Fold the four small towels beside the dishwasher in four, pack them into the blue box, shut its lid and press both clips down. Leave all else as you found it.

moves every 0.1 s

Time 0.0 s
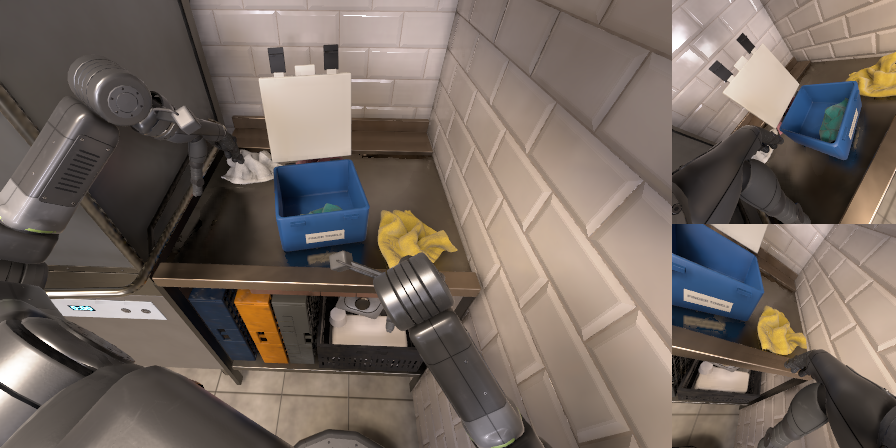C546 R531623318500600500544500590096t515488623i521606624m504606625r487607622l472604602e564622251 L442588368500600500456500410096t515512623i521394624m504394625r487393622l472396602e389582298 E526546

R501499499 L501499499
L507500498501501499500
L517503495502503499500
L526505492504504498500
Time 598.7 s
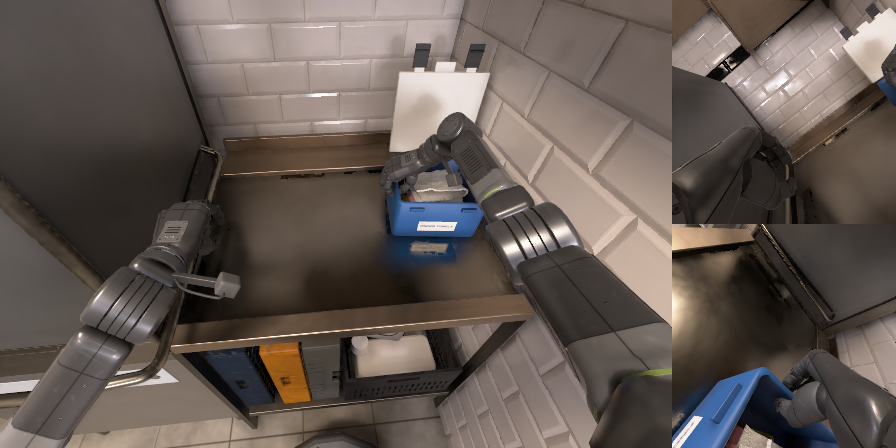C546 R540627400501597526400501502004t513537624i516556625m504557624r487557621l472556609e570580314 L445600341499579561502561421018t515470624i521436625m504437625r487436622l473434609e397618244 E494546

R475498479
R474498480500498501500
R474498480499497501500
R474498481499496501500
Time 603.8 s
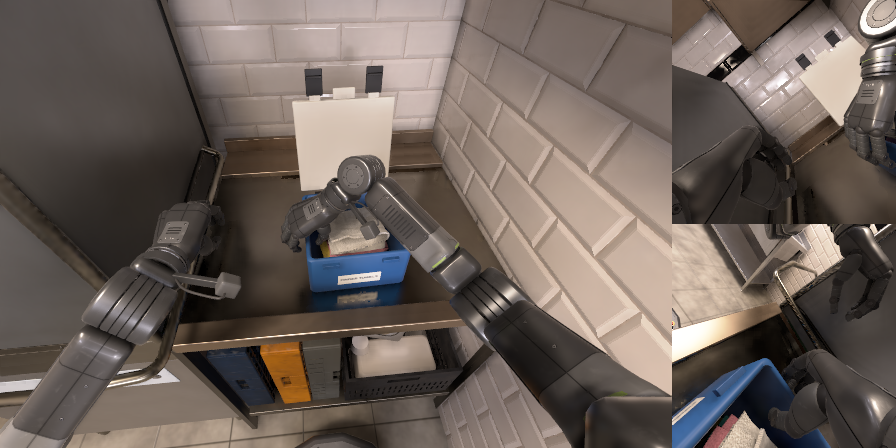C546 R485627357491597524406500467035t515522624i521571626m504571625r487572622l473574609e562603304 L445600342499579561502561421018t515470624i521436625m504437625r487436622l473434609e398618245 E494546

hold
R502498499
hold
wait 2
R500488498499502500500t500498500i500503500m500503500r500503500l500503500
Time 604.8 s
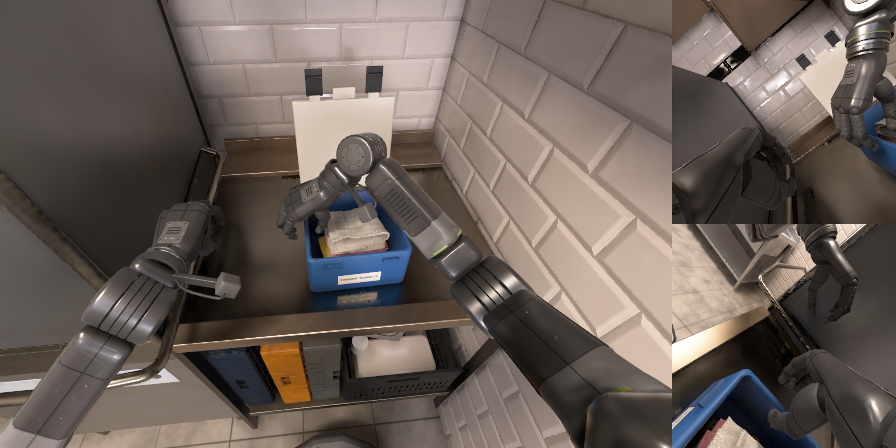C546 R485615357494598520403499477039t515520624i521574626m504574625r487575622l473577609e561598307 L445600342499579561502561421018t515470624i521436625m504437625r487436622l473434609e398618245 E494546

R507468505497516502500e512485509
R509472506498517503500e513488506
R510473506498517503500
R510474506497517503500
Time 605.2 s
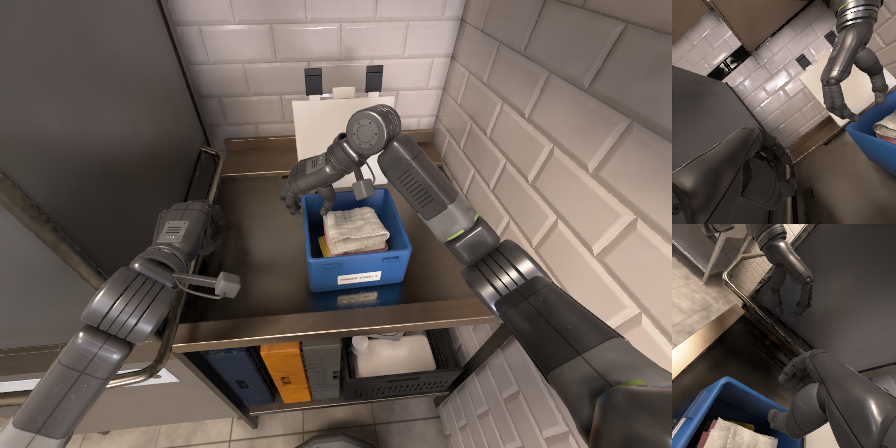C546 R488602360496598518400495502039t515520624i521574626m504574625r487575622l473577609e565593310 L445600342499579561502561421018t515470624i521436625m504437625r487436622l473434609e398618245 E494546

R510474506497517504500
R510474507498517503500
R511473507498517503500
R510473508498517503500
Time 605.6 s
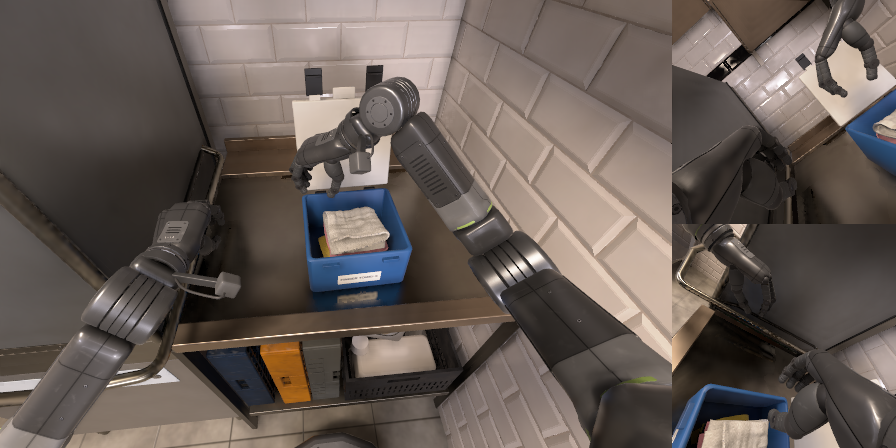C546 R492591363495599515404491528039t515520624i521574626m504574625r487575622l473577609e567589312 L445600342499579561502561421018t515470624i521436625m504437625r487436622l473434609e398618245 E494546

R510475510498516503500
R510474512499516504500
R509474513500517504500
R509474514501517504500
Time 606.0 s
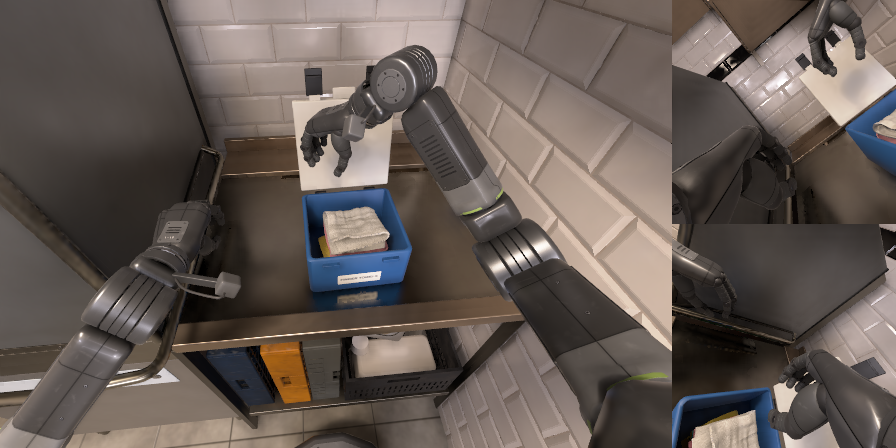C546 R496580369493599514415487551039t515520624i521574626m504574625r487575622l473577609e567585314 L445600342499579561502561421018t515470624i521436625m504437625r487436622l473434609e398618245 E494546

R509475515501517504500
R509475515501517504500
R508475515501516504500
R508475515501516504500
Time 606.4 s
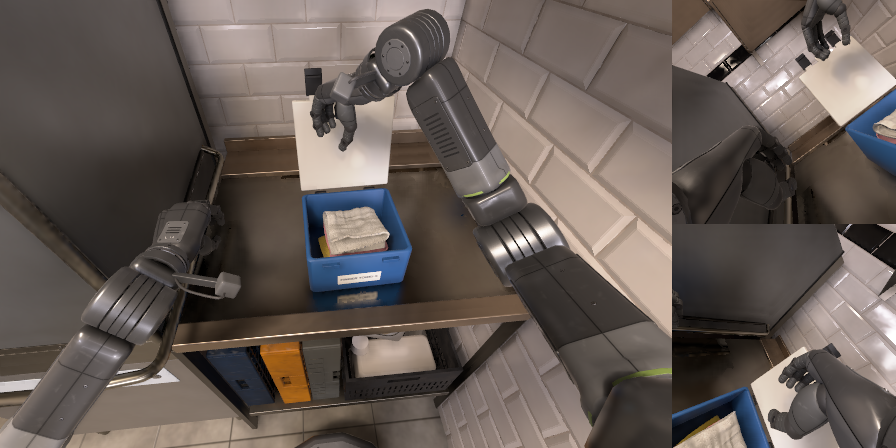C546 R499569376491598517432481571039t515520624i521574626m504574625r487575622l473577609e566579316 L445600342499579561502561421018t515470624i521436625m504437625r487436622l473434609e398618245 E494546

R509474515501517504500
R509475517501517504500
R508476520501517504500
R505478524501517503500e495474506
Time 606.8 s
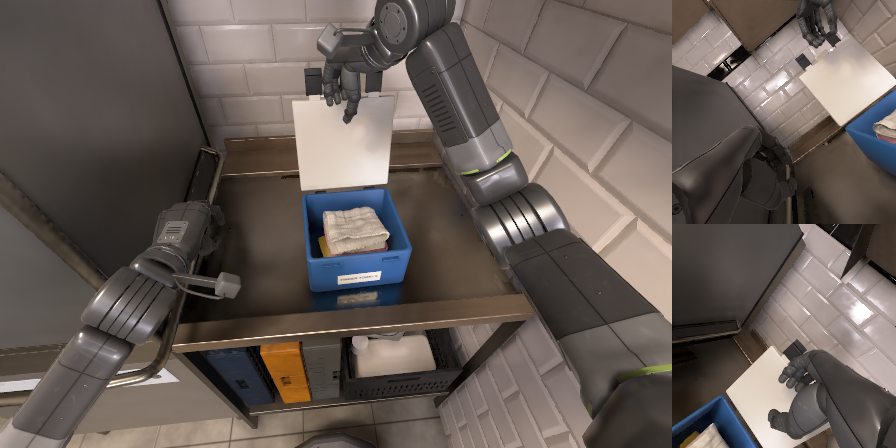C546 R503559384490597520454477586039t515520624i521574626m504574625r487575622l473577609e563571319 L445600342499579561502561421018t515470624i521436625m504437625r487436622l473434609e398618245 E494546

R504480529500517501500e492466507
R504483535499517500500e485464506
R502487537498515499500e475467503
R500492537497512499500
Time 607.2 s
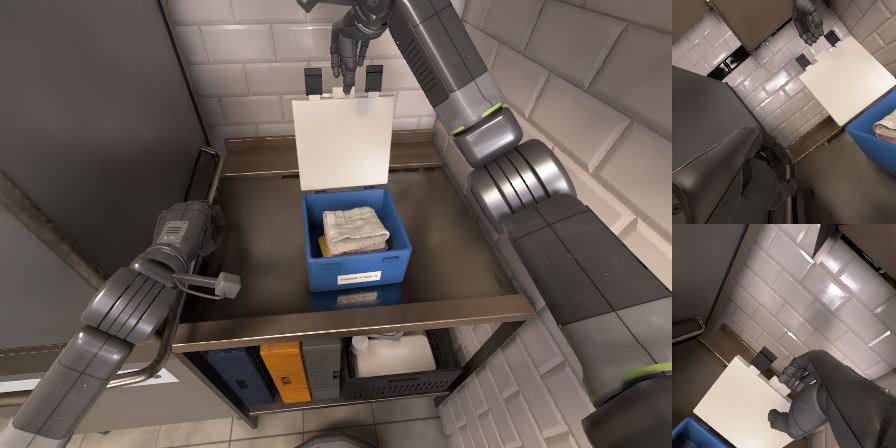C546 R504552399494598520477479595039t515520624i521574626m504574625r487575622l473577609e556556321 L445600341499579561502561421018t515470624i521436625m504437625r487436622l473434609e398618244 E494546

R499498535496510499500
R500506525496506499500
R499509516497502499500
R500507507
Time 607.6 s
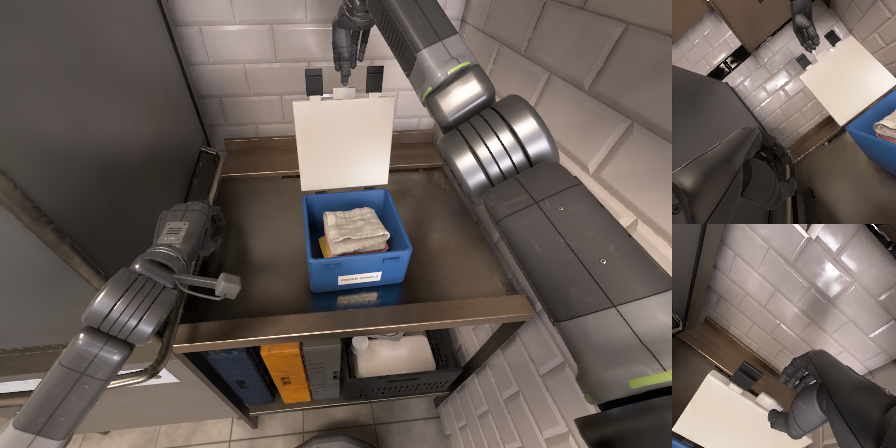C546 R504554411498599514486486598039t515520624i521574626m504574625r487575622l473577609e545544319 L445600341499579561502561421018t515470624i521436625m504437625r487436622l473434609e398618244 E494546

hold
R502500499
hold
R501500499
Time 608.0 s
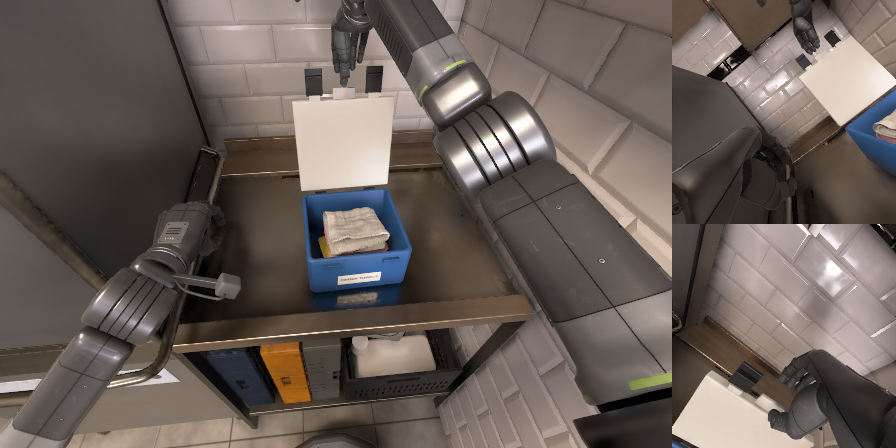C546 R503554412498599514486486598039t515520624i521574626m504574625r487575622l473577609e544544319 L445600341499579561502561421018t515470624i521436625m504437625r487436622l473434609e398618244 E494546

R501507499
R501516499
R502521500
R502520500
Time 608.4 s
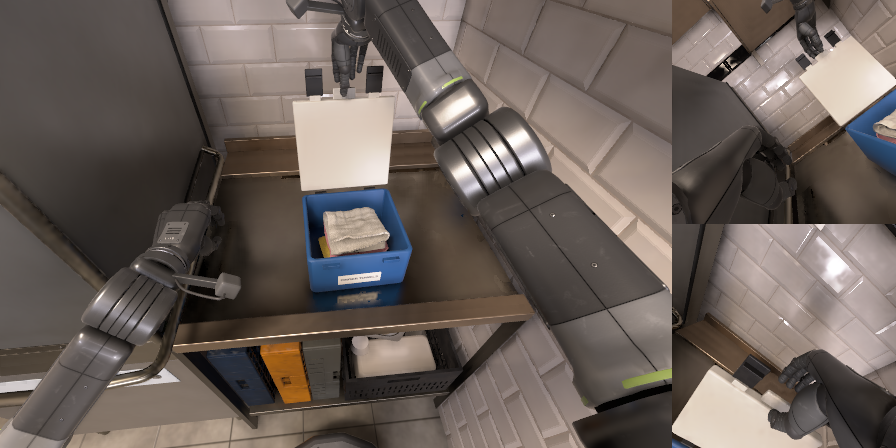C546 R504561412498599514486486598039t515520624i521574626m504574625r487575622l473577609e546549320 L445600341499579561502561421018t515470624i521436625m504437625r487436622l473434609e398618244 E494546

R502512499
hold
R501499498
hold
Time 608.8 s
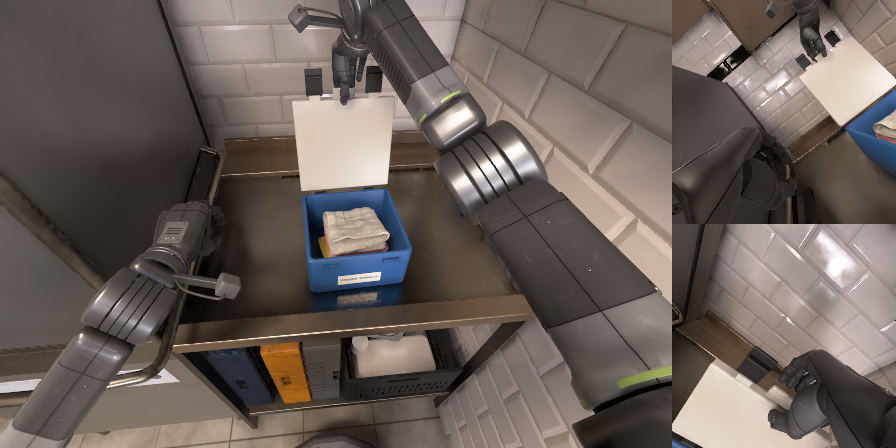C546 R504564412498599514485486598039t515520624i521574626m504574625r487575622l473577609e547552320 L445600341499579561502561421018t515470624i521436625m504437625r487436622l473434609e398618244 E494546

Rt500503500i500497500m500498500r500497500l500499500
Rt500506500i500494500m500495500r500495500l500496500
Ri500494500r500495500
Rt500505500i500494500m500495500r500495500l500496500
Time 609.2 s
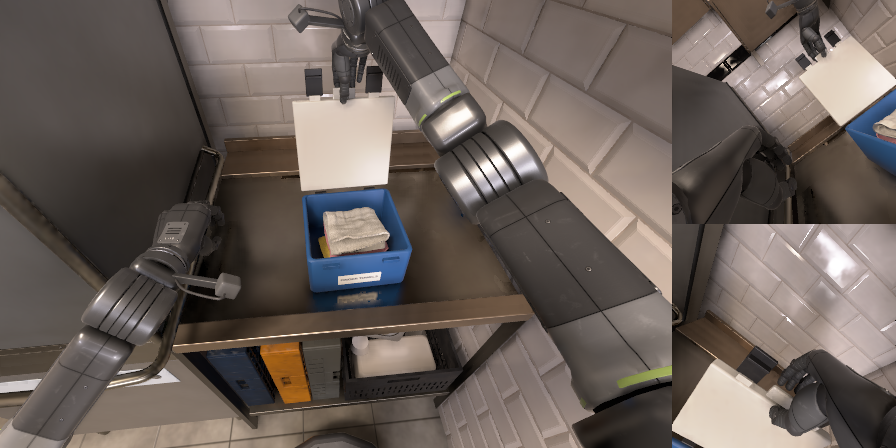C546 R504564412498599514486486598029t515525624i521568626m504570625r487570622l473573609e546552320 L445600341499579561502561421018t515470624i521436625m504437625r487436622l473434609e398618244 E494546

Rt500504500i500494500m500495500r500495500l500495500
Rt499504500i500494500m500495500r500495500
Rt499504500i500494500m500495500r500495500l500495500
Rt500499500i500494500m500495500r500495500l500495500
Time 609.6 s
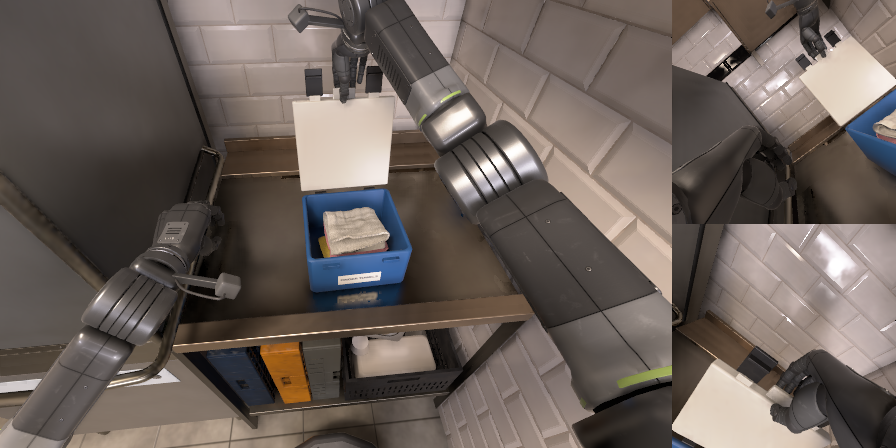C546 R504564412498599514485486598020t515528625i521561626m504564625r487564622l472568609e546552320 L445600341499579561502561421018t515470624i521436625m504437625r487436622l473434609e398618244 E494546

Ri500494500m500495500r500494500l500495500
Ri500493500m500495500r500494500l500494500
Ri500493500m500495500r500494500l500494500
Ri500494499m500495500r500494500l500494500
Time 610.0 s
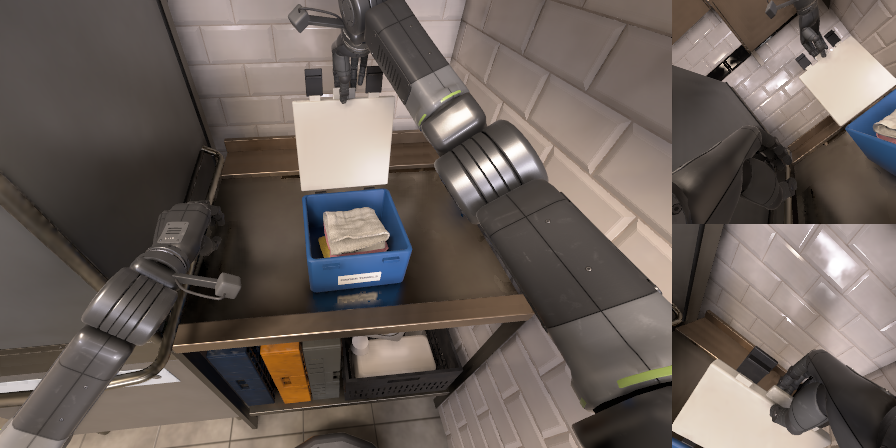C546 R504564412498599514486486598015t515526625i521555627m504558625r487557622l472561610e546552320 L445600341499579561502561421018t515470624i521436625m504437625r487436622l473434609e398618244 E494546

Ri500498499m500495500r500494500l500494500
Ri500499499m500495500r500495500l500494500
Rt500504500i500498500m500497500r500499499l500494500
Rt500509498i500495498m500500499r500498499l500494500
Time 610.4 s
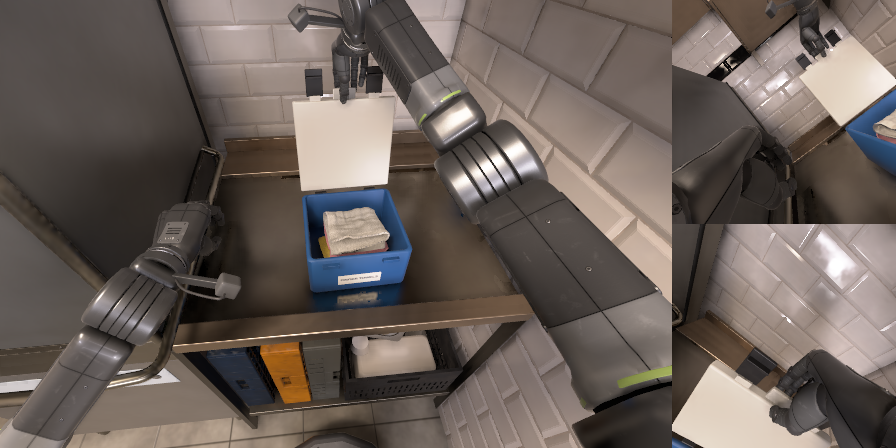C546 R504564412498599514485486598013t515525625i521553626m504553626r487554622l472553610e546552320 L445600341499579561502561421018t515470624i521436625m504437625r487436622l473434609e398618244 E494546

Rt501515496i499492497m500499498r501497499
Rt501518495i499491496m501498498r501497499
Rt501516496r501496498
R501499499500500500500t501515496i499490497m500497499l500499500
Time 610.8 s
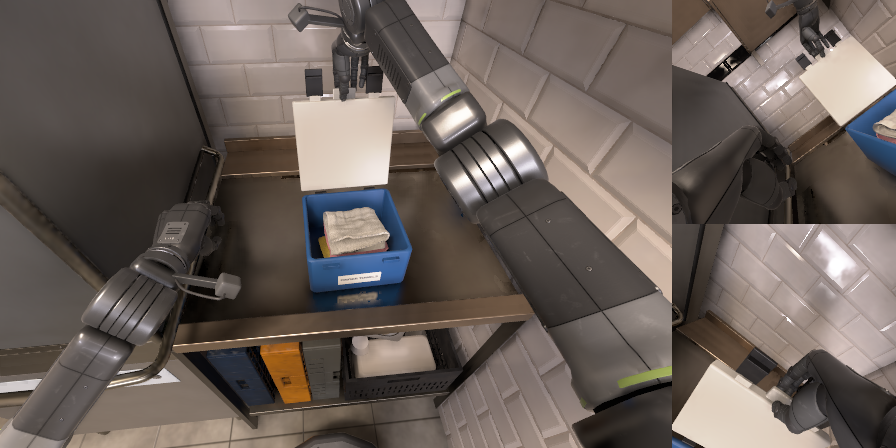C546 R504564412498599514485486598007t515532623i521553626m505554625r488554622l472550610e546552320 L445600341499579561502561421018t515470624i521436625m504437625r487436622l473434609e398618244 E494546

hold
Ri499489496m500496498r500497499
hold
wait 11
R502499493502500500500
